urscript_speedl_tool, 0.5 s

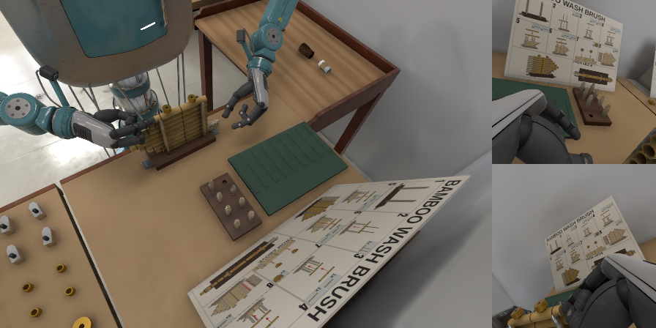R -165 452 385, 83 24 51, 54 -10 -83, 0, tips 21 44 80, 17 47 124, 6 43 75. L 10 514 464, -70 53 -48, -62 -11 78, 12, tips 15 -28 124, 15 -66 125, 6 -43 74. Base. Camera 586, 7 84 54, 100 -9 0

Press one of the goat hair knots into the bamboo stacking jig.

speedl(in_tool([0.000, 0.000, 0.000, 0.00, 0.00, 0.00]), a=5) # right
rq_move(255) # right
set_thumb([0.000, 0.000, 0.000]) # right
set_index([0.000, 0.000, 0.000]) # right
set_middle([0.000, 0.000, 0.000]) # right
speedl(in_tool([0.097, -0.109, 0.052, 0.03, -1.19, 0.23]), a=5) # left
rq_move(224) # left
set_thumb([0.000, 0.000, 0.000]) # left
set_index([0.000, 0.000, 0.000]) # left
set_middle([0.000, 0.000, 0.000]) # left
set_base([0.000, 0.000, 0.000])
